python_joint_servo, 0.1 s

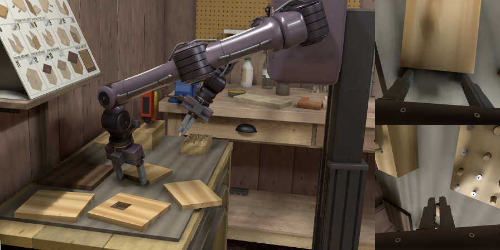R joints 24 77 -66 126 -20 -36 8, 411 -221 101, 52 20 -83, -84 -2 -54, 6. L joints 70 14 -99 45 -66 15 3, 544 85 30, -16 -29 -94, -88 47 1, 80. Torso joints 841. Base. Camera 293 1545 595, 5 -96 -26, -100 -6 2
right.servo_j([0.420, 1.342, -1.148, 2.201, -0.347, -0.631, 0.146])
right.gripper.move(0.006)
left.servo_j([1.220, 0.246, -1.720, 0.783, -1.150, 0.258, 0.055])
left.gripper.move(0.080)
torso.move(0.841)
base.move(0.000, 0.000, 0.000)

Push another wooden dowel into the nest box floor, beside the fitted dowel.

right.servo_j([0.495, 1.186, -1.076, 2.126, -0.668, -0.626, 0.517])
right.gripper.move(0.000)
